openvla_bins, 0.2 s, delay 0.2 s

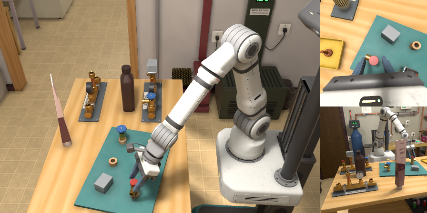R -90 265 1160, -47 76 44, -30 -61 74, 48. Base. Camera 1035, 0 -77 -64

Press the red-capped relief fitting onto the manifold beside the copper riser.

128 128 127 128 128 128 0 128 128 128
